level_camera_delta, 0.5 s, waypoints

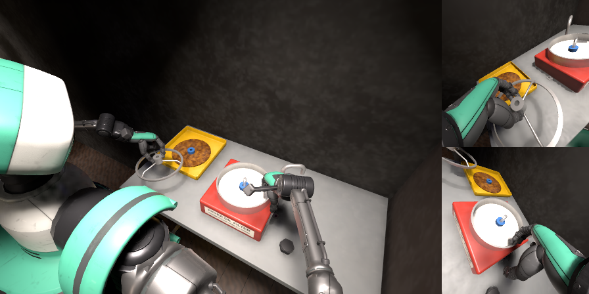R 139 624 416, 2 100 -2, -6 2 100, 63, tips 15 8 125, 24 86 126, 7 86 126, -10 41 66, -21 39 60. L -269 649 629, 24 94 -24, -69 -1 -73, 24, tips 16 -29 124, 24 -68 125, 6 -67 125, -10 -43 56, -22 -42 51. Base. Camera 804, -2 69 72, 100 2 0

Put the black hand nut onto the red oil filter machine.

R545547434502444502501t500501500i500500500m500500500r500500500l500500499 L610461475501500499485t503475491i498514496m499511496r500500500l501501500 B500500500
